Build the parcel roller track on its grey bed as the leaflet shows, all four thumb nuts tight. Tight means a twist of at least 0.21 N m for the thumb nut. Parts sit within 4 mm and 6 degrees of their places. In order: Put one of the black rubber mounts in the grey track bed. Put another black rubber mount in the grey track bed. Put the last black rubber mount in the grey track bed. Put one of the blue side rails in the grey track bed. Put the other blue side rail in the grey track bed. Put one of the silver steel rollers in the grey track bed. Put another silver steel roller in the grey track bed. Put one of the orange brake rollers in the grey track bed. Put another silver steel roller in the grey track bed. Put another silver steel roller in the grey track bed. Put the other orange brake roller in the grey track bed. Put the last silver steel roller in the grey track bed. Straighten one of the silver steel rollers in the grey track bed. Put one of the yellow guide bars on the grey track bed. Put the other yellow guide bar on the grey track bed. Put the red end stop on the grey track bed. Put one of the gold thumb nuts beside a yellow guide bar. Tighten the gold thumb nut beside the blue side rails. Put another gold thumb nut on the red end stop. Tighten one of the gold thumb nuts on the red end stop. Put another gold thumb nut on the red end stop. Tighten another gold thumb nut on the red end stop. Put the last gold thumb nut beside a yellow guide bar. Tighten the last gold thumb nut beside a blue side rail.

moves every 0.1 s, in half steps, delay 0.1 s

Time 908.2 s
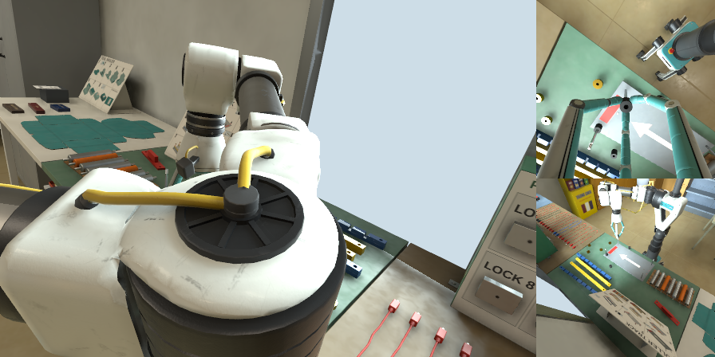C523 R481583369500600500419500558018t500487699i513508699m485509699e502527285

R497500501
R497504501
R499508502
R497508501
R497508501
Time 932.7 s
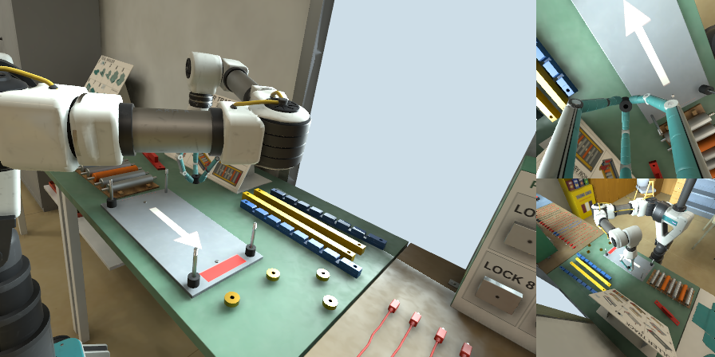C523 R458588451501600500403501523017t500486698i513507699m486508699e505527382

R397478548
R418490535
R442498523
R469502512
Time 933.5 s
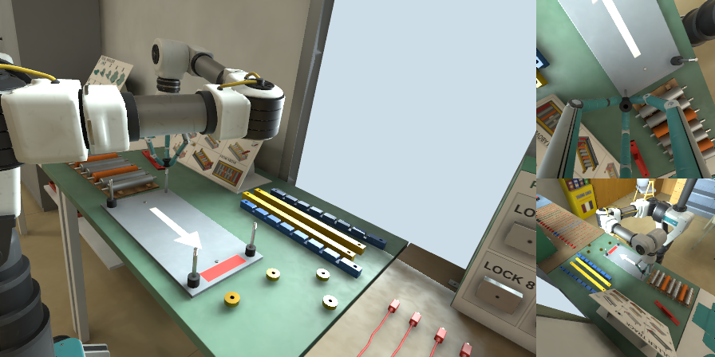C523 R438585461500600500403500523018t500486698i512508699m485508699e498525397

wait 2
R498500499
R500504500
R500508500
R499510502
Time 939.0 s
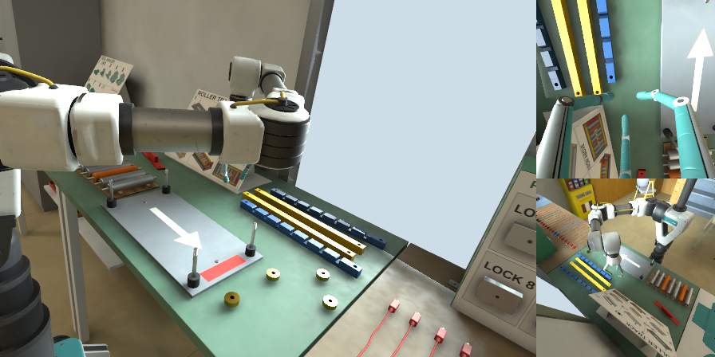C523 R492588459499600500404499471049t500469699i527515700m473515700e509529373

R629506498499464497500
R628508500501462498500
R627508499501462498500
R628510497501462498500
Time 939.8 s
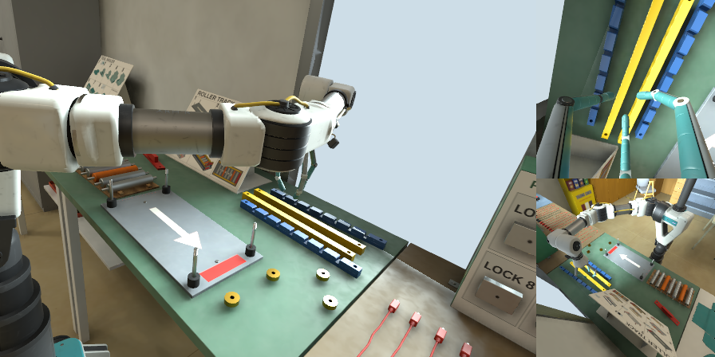C523 R540593458499600500427499432049t500469699i527515700m473515700e508530375

R604516497500468496500
R579516501499476497500
R553514501499482497500
R527508502
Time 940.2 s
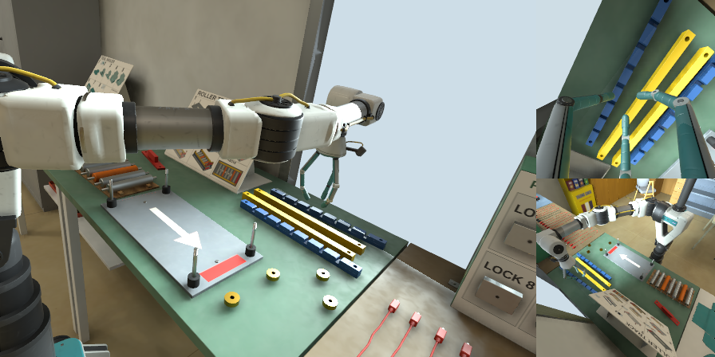C523 R556596457499600500439499421049t500469699i527515700m473515700e505529384

hold
hold
R497498498
hold
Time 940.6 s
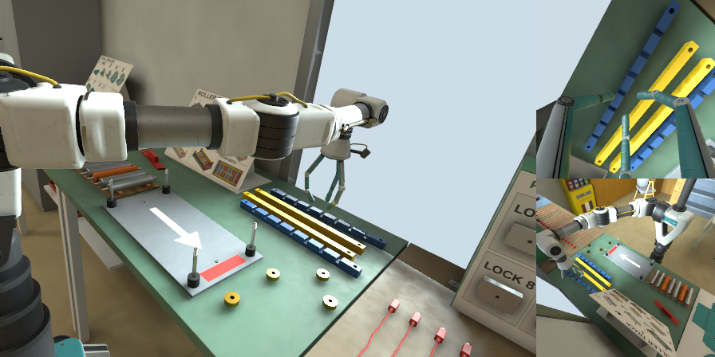C523 R558597457500600500440500420049t500469699i527515700m473515700e504530385

hold
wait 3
R495496501
hold
hold
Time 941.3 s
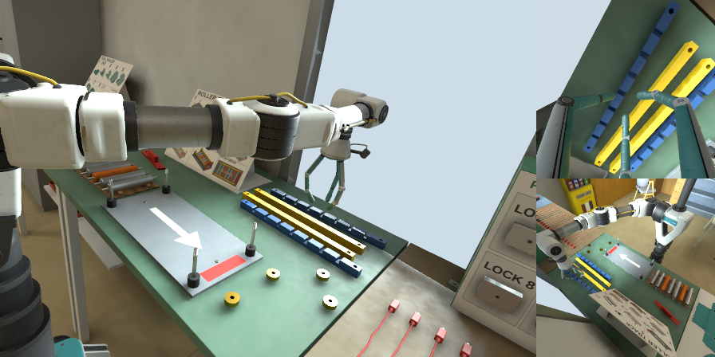C523 R558597457500600500440500420049t500469699i527515700m473515700e504530385

hold
hold
R500516496
R503534495
R503548495
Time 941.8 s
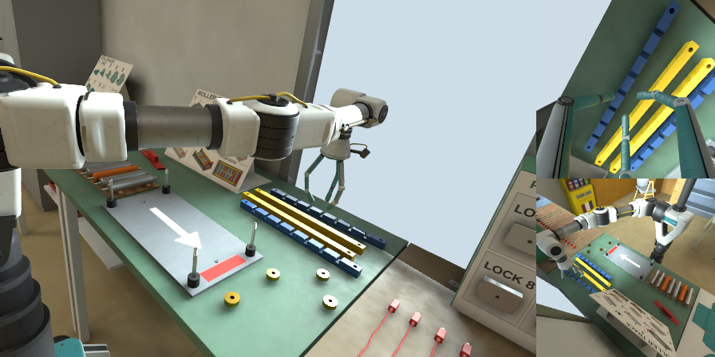C523 R558598457500600500440500420049t500469699i527515700m473515700e504531385

R501548498
R497542498
R497536498
R497522498
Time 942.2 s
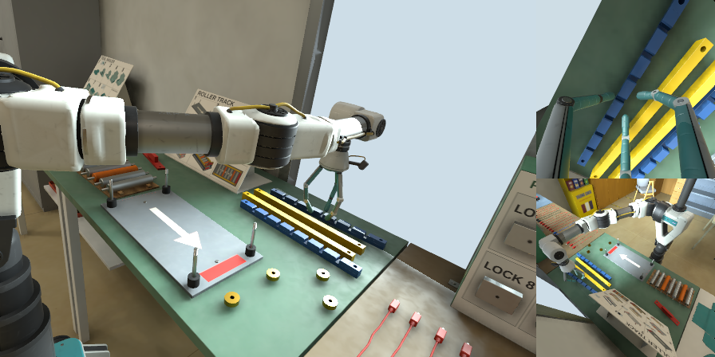C523 R558607457500600500440500420049t500469699i527515700m473515700e504535385

hold
hold
Rt500502500i497499500m503499500
Rt500504500i495498500m505497500
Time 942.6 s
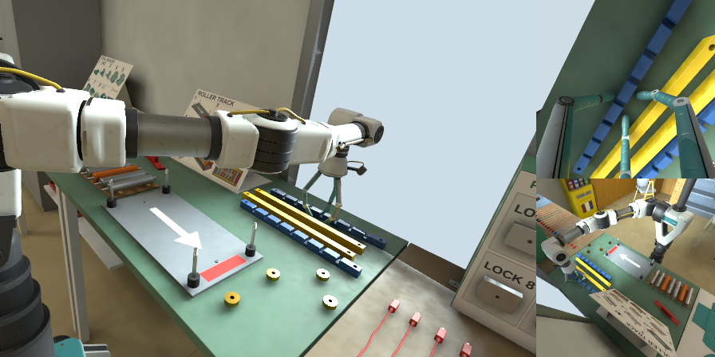C523 R559609457500600500440500420048t500470699i527515700m474515700e505536385

Rt500504500i496497500
Rt500504500i496497500m505497500
Rt500499500i496497500m505497500
Rt500499500i496498500m505497500
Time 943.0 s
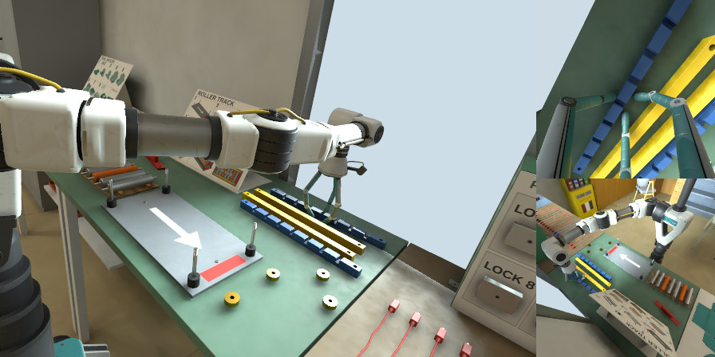C523 R559609457500600500440500420036t500473699i521512700m480511700e505536385

R496496500i496498500m505497500
Ri496498500m505497500
Ri496498500m505497500
Ri496498500m505497500
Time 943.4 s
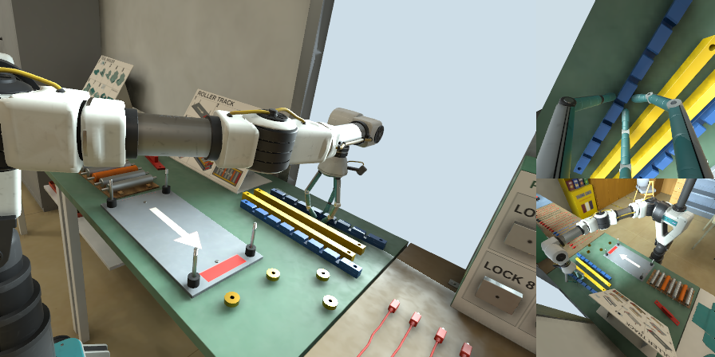C523 R559609457500600500440500420028t500472699i516509699m487508700e504536385

Ri496498500m505497500
Ri496497500m505497500
Ri496497500m505497500
Ri496497500m505497500
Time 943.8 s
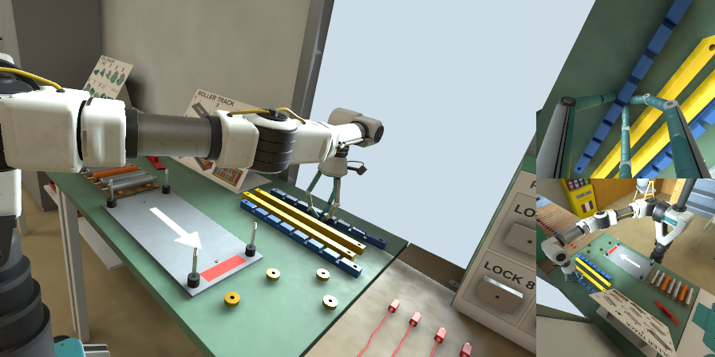C523 R559609457500600500440500420020t500472699i511506699m493504700e504536385

Ri496498500m501500500
Ri496498500
Ri495498500
Ri495497500
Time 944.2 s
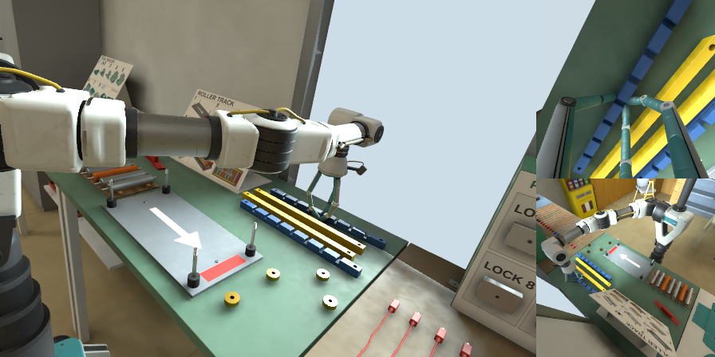C523 R559609457500600500440500420016t500472699i506504700m494505700e504536385

Rt500505499i494496497m507495497
Rt500518495i479487489m523486489
Rt500530490i466480479m536479479
Rt500533488i462478475m539477475
hold
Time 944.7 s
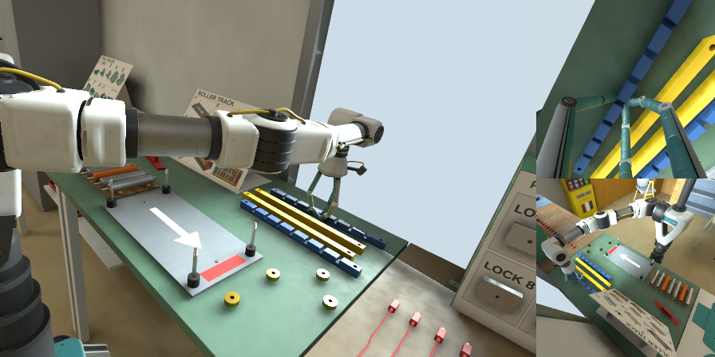C523 R559609457500600500440500420009t500476698i503503699m496503699e504536385

hold
Ri463478476
hold
R497494498
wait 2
R495472497
R489450496
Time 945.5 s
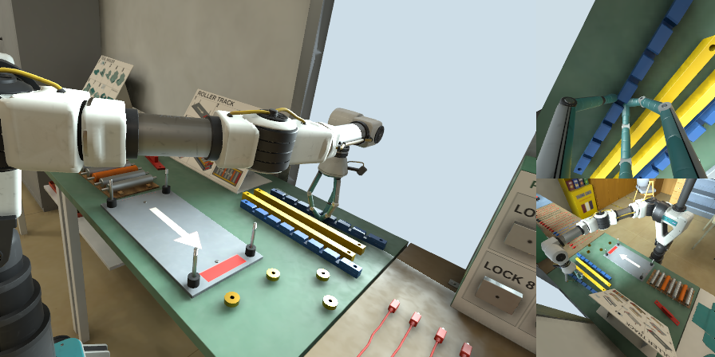C523 R559609457500600499440499420009t500476698i503503699m497503699e505536385

R468426490501502498500
R441418481
R415420470
R394430462500502500500
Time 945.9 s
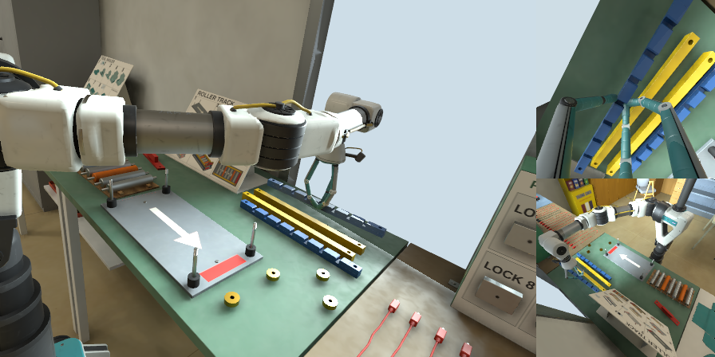C523 R551596454501600500439501421009t500476698i503503699m497503699e508530375

R380442458
R374452457501502503500
R371458455
R371464455499504502500e508492444
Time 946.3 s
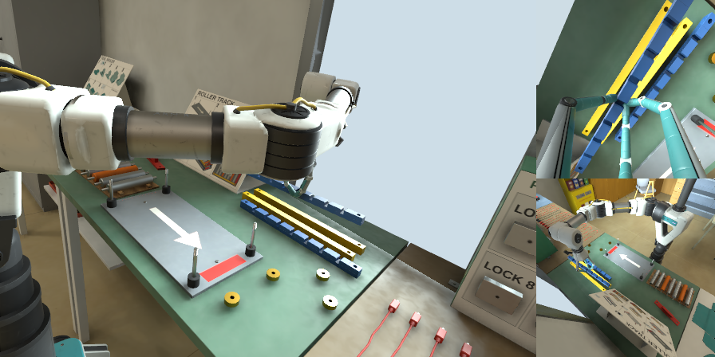C523 R529588447501600501439501421009t500476698i503503699m497503699e511528360

R369468454e506490452
R370472457499504502500
R368476456
R370478457
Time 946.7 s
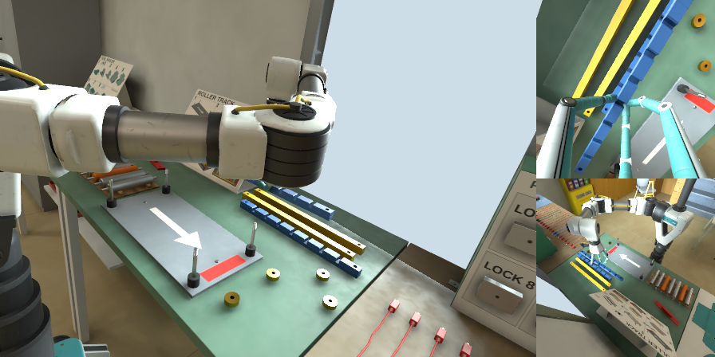C523 R507583440502600501437502422009t500476698i503503699m497503699e512527352

R368482456498502503500
R370484457498504503500
R376490458
R389494463
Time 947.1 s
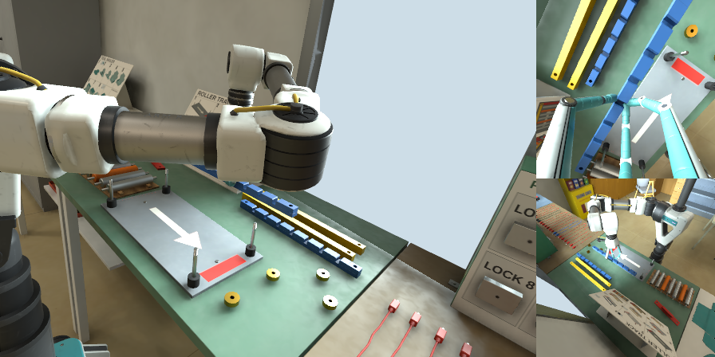C523 R484581432501600500436501424009t500476698i503503699m497503699e512526350

R413502471499502502500e500498500
R439506482
R467504489
R484500495
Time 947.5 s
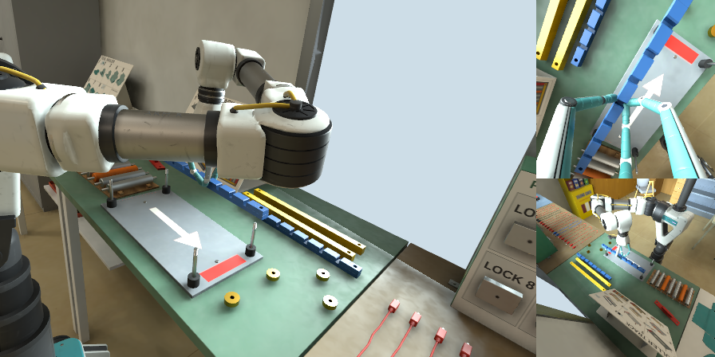C523 R472582428500600500435500424009t500476698i503503699m497503699e512526351

hold
hold
hold
hold
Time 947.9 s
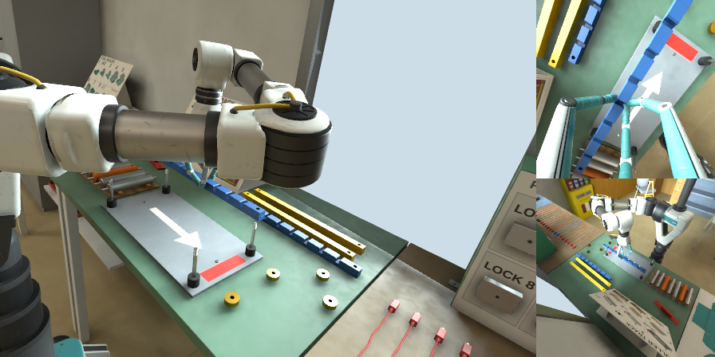C523 R471582428500600500435500424009t500476698i503503699m497503699e512526351

hold
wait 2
R499498502
hold
hold
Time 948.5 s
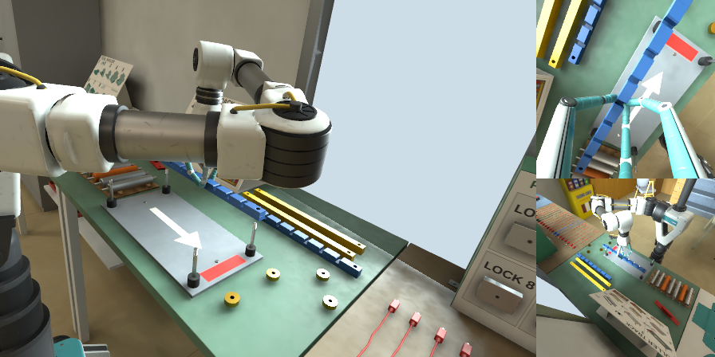C523 R471582428500600500435500424009t500476698i503503699m497503699e512526351

hold
hold
R495500504497500501500
R495506509495502501500
R495514509
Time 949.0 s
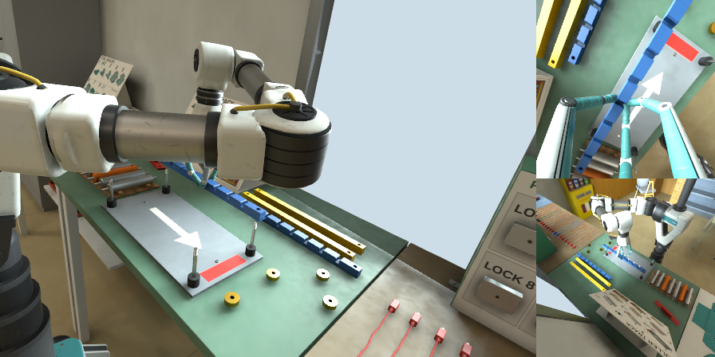C523 R471583428499600498435498424009t500476698i503503699m497503699e512527353

R497518505
R497516501
R498512499
R497510501
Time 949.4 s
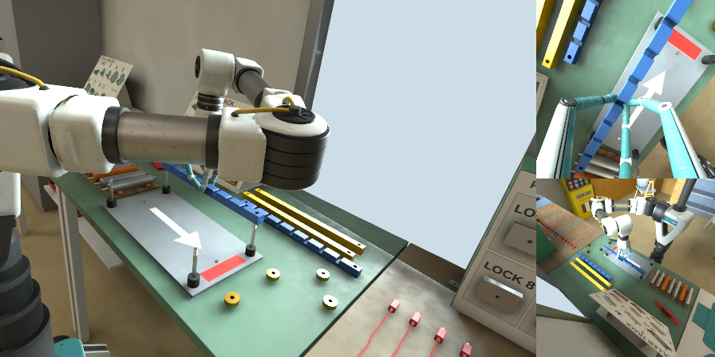C523 R471587429499600497434497425009t500476698i503503699m497503699e512528354

R497508501
R497504501
R497500501
hold
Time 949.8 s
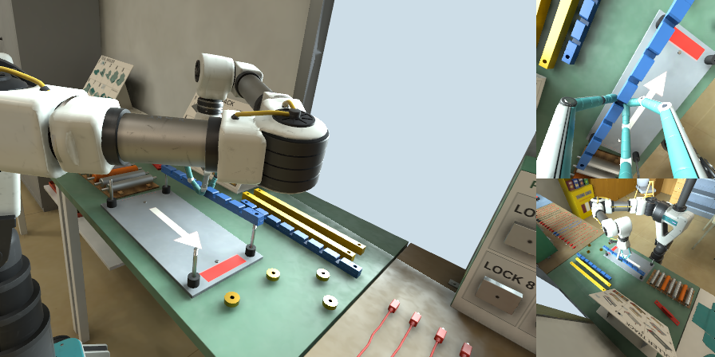C523 R471588429499600497434497425009t500476698i503503699m497503699e512529353

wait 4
R495496497
R495498497
R495498497
R496500500
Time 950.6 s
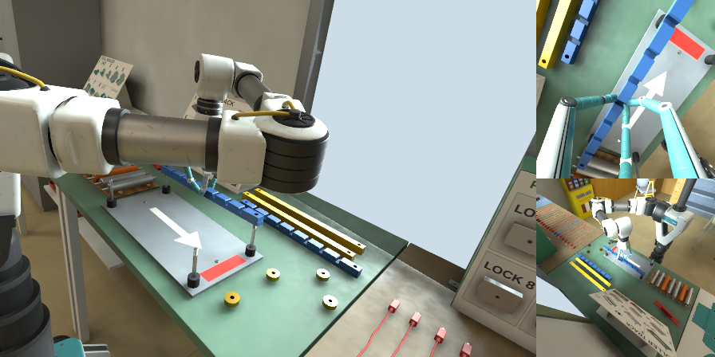C523 R471589429499600497434497425009t500476698i503503699m497503699e512529353

R497498501
hold
hold
hold
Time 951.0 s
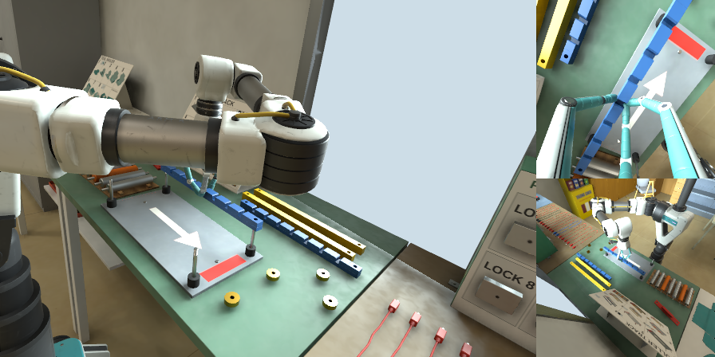C523 R471589429499600497434497425009t500476698i503503699m497503699e512530353

hold
R497496501
hold
hold
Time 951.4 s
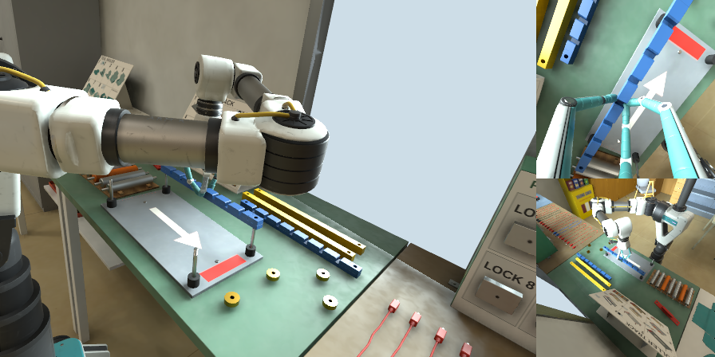C523 R471589429499600497434497425009t500476698i503503699m497503699e512530353

hold
R497496501
R497498501
R497506501
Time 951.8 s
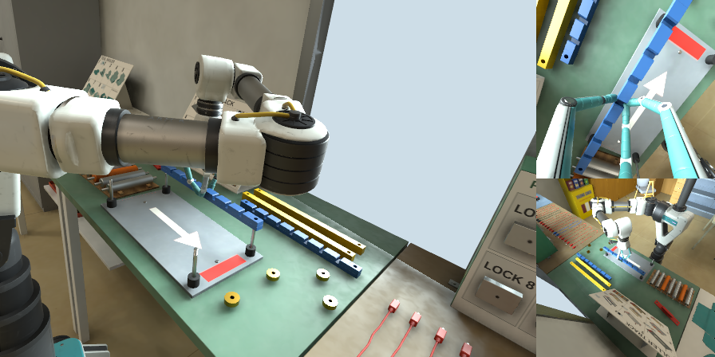C523 R471589429499600497434497425009t500476698i503503699m497503699e512530353

R497512501
R497510501
hold
hold
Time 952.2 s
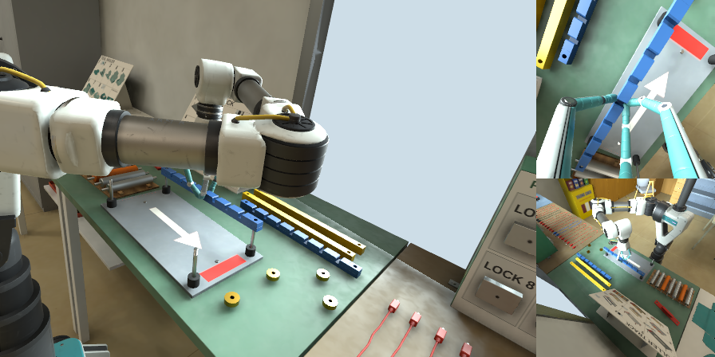C523 R471592429499600497434497425009t500476698i503503699m497503699e512531353

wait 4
R496498500
R494500499
hold
R496498500
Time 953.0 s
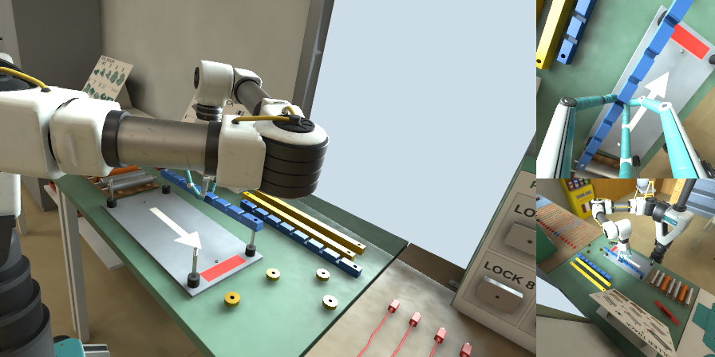C523 R471592429499600497434497425009t500476698i503503699m497503699e512531353

hold
R497496501
hold
hold
hold
R496496502
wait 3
R497494498
hold
R497494498
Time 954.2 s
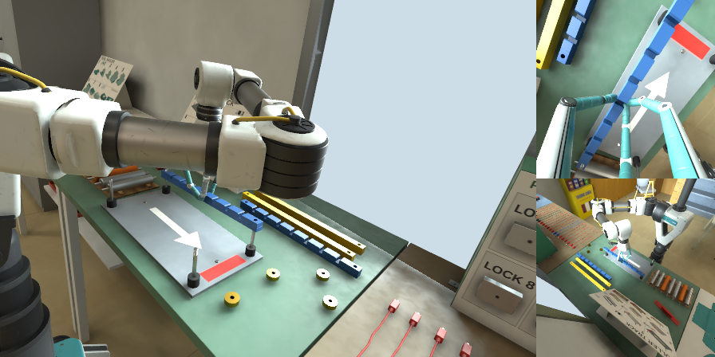C523 R471592429499600497434497425009t500476698i503503699m497503699e512531353

R497496498
R500496500
R501496503
hold
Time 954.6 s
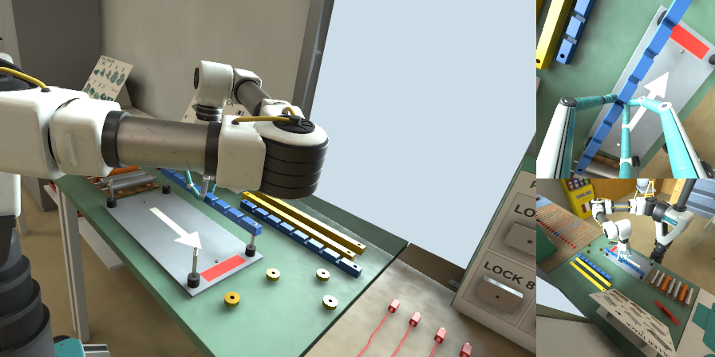C523 R471592429499600497434497425009t500476698i503503699m497503699e512531353

hold
hold
R496496500
hold
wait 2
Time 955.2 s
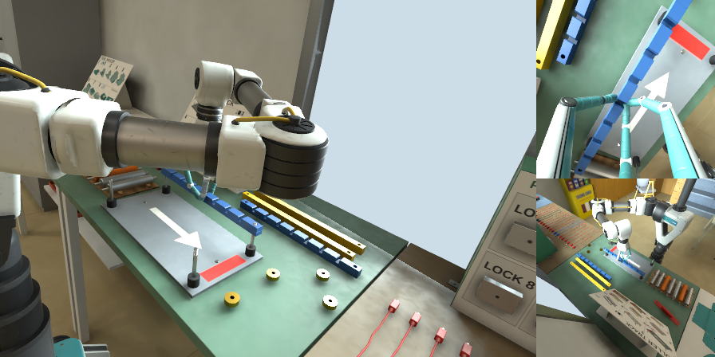C523 R471592429499600497434497425009t500476698i503503699m497503699e512531353

hold
hold
hold
hold
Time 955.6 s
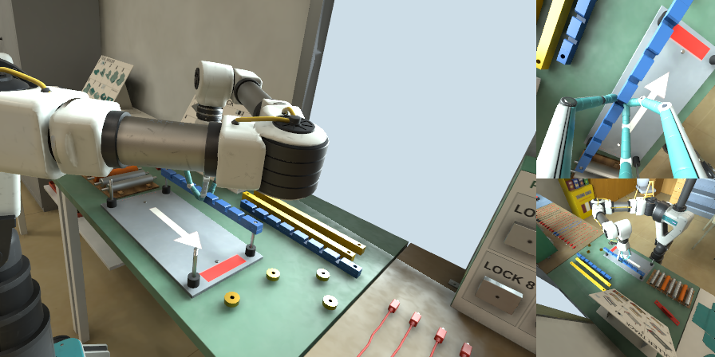C523 R471592429499600497434497425009t500476698i503503699m497503699e512531353

R498512499502500501500
R498530499503500502500
R498542499
R498542499
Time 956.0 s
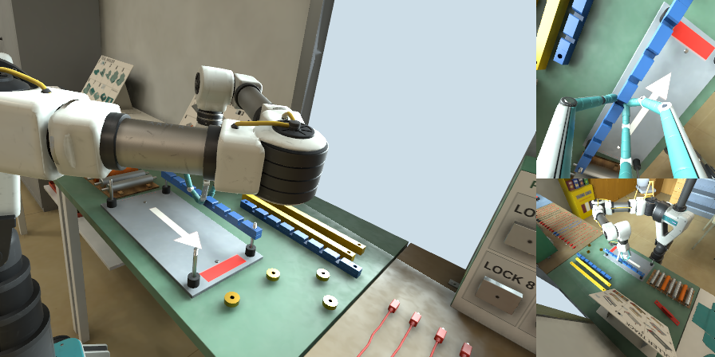C523 R472597429498600499434498425009t500476698i503503699m497503699e512534351

R497532501
R497522501
R497510501
hold
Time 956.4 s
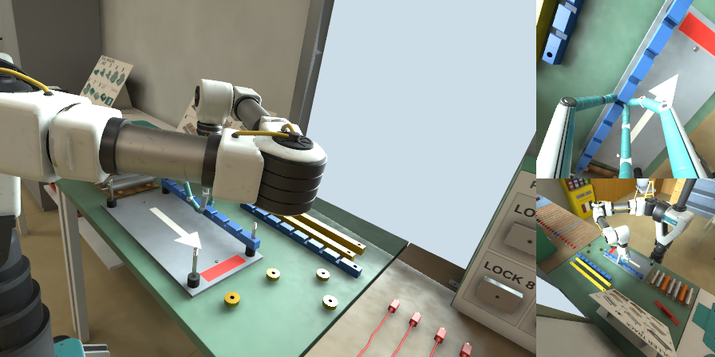C523 R472602429498600499434498425009t500476698i503503699m497503699e512537351

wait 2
R497498501500500500500t500516496i480488490m520488490
Rt500499500i500500501m500500501
Ri501500500m499500500
Rt500499500i501500500m499500500
Rt500499500i501500499m499500499
Rt500498500i502500499m498500499
Rt500490500i512506499m488506499
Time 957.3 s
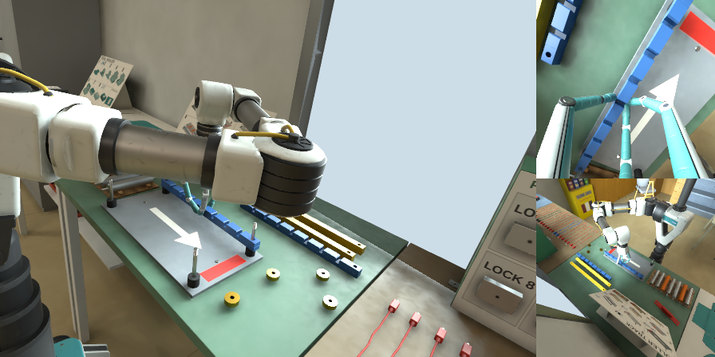C523 R472602429498600499434498425016t500473698i506505699m494505699e512537351

Rt500487501i523512500m478512500
Rt500491501m481510500
Rt500498501i509505501m490505501
Rt500502500m499500500
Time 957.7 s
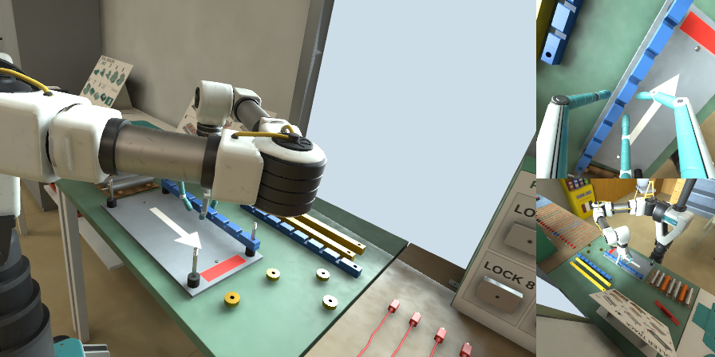C523 R472602429498600499434498425055t500461699i528516699m473516699e512537351

Rt500504500i498499500
Rt500504500
Rt500504500
Rt500504500
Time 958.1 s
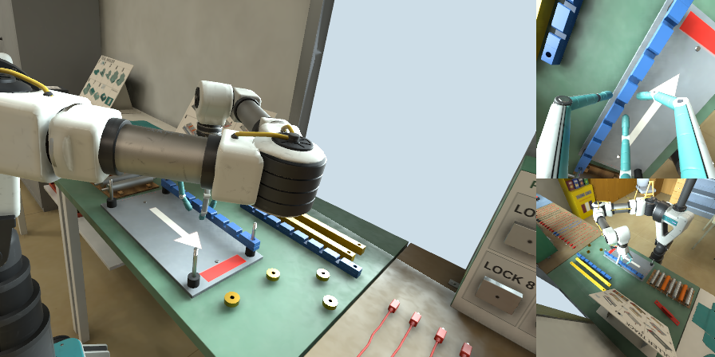C523 R472602429498600499434498425050t500466699i526515699m474515699e512537351

Rt500504500
R498488499
R498470499
R498452499500498500500t500504500i496497500m504498500
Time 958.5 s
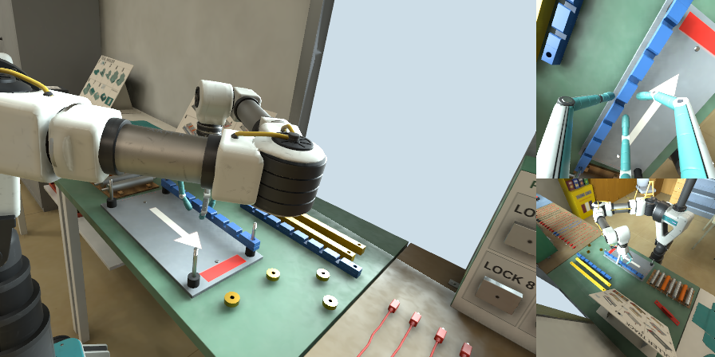C523 R472601429498600499434498425047t500470699i526515699m474515699e512536351

R502444501500494500500t500505500
R513450501500476500500t500500501i500499500m500499500
R531464502500450500500t500508498i490494497m510494497e500480484
R550476502500422500500t500501500i499500500m501499500
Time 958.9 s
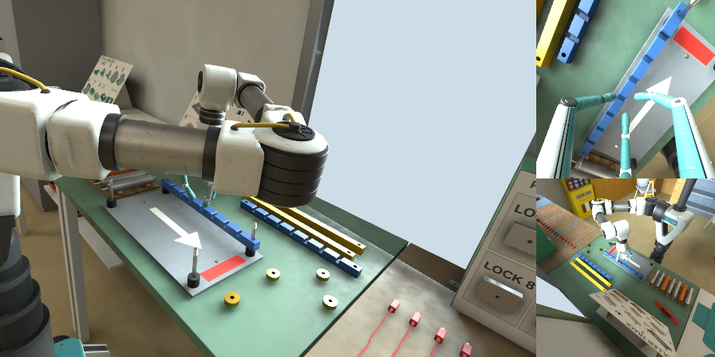C523 R474592429498600499445498416038t500474699i522512699m478512699e512532350

R566486502501402498500t500508498i491495498m509495498
R573492502501392498500t500497501i504503502m496502502
R576496501501388498500m497502501
R575496503501386498500
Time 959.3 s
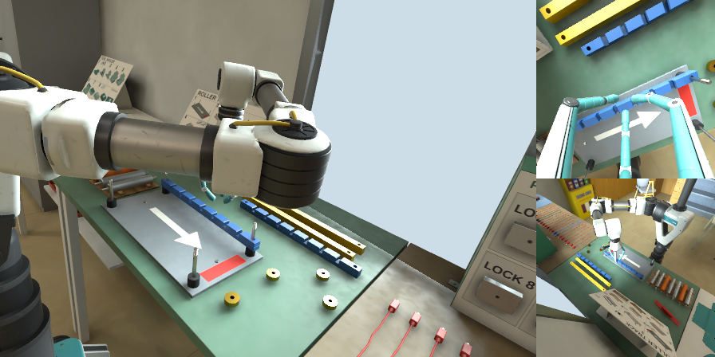C523 R487591429499600498505498400034t500476699i520512699m480511699e512532346

R575498503501386498500i502501500
R575498503501386498500
R576500501501386498500
R576502501501386498500e500496481
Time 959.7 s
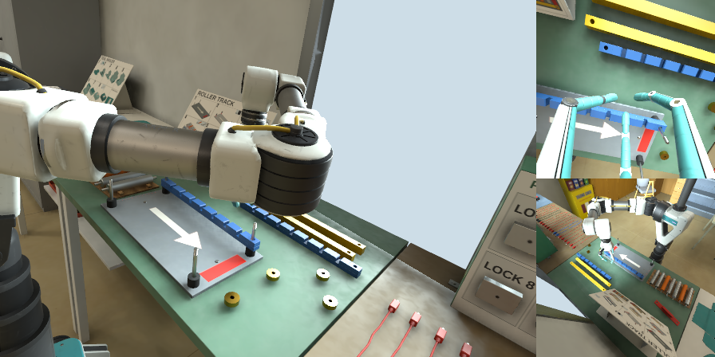C523 R501591429500600498568499427037t500475699i522513699m479512699e512532343

R576502501501384498500
R576502501501384498500
R575504503500386500500
R576508501500386500500
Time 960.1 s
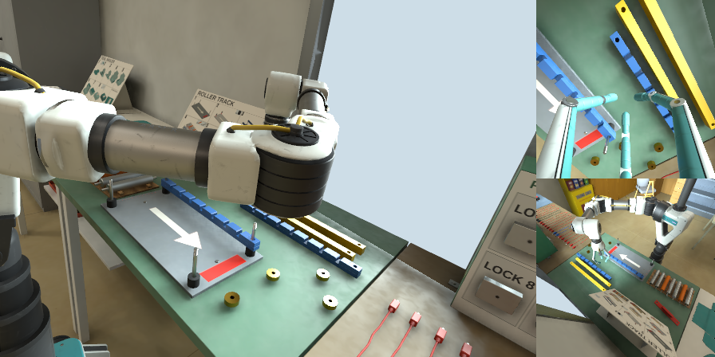C523 R516592429501600499599499489037t500475699i522513699m479512699e512532342

R577508504500386500500
R573510502500390500500
R566510502500400500500
R553514501500418500500
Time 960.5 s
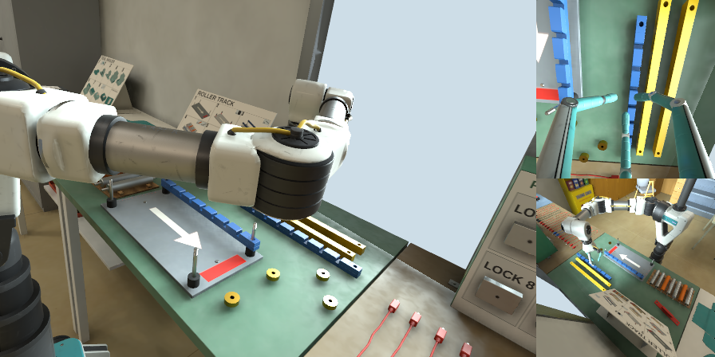C523 R529594429500600500585500553037t500475699i522513699m479512699e512533343

R538514502501438498500
R522512502501460498500
hold
hold
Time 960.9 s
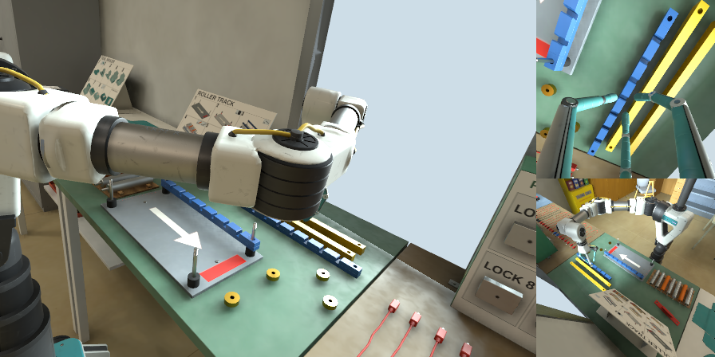C523 R535596429500600500565500576037t500475699i522513699m479512699e512534343

hold
hold
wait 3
R501514498
R505532499500502500500
